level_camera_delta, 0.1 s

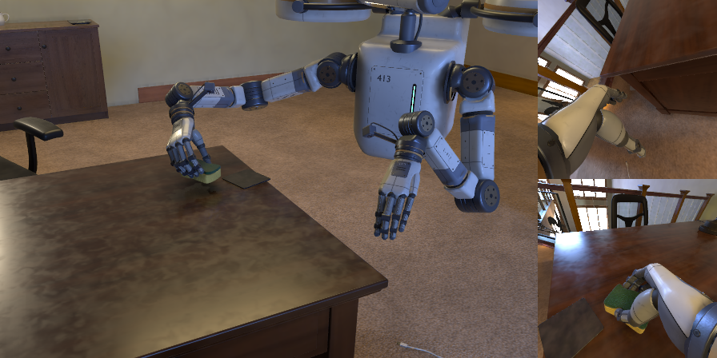R -167 502 1245, 49 83 -26, -32 -11 -94, 44, tips 16 16 125, 21 75 126, 4 73 126, -13 69 122, -27 69 109. L 263 549 1043, 0 100 0, 47 0 88, 96, tips 15 12 123, 21 -106 124, 4 -106 125, -13 -107 122, -28 -104 102. Camera 1286, 0 40 92, 100 0 0

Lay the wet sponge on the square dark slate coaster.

R528485509500502499485t500506499i500498500m500498500r500499499l500500500 L500500500
